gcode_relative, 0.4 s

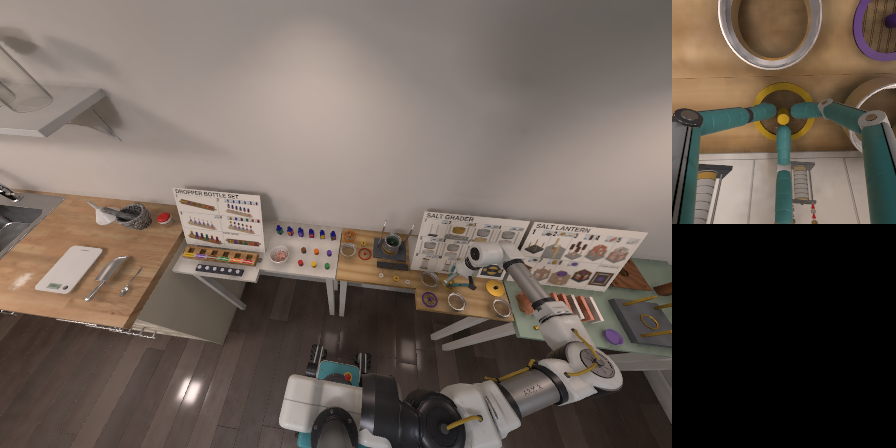R 516 -453 876, 0 0 -100, 49 87 0, 17, tips 0 -16 199, 13 7 199, -13 7 199. Base. Camera 75 0 1875, 56 10 -82, 16 -99 -1

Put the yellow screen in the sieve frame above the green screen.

G91 G1 X-0.4 Y-0.7 Z-0.7 A0.0 B0.0 C0.0 S0.0
M100 (thumb) 0.0 3.4 0.3
M100 (index) -1.2 -0.8 1.1
M100 (middle) 1.4 -0.5 1.1
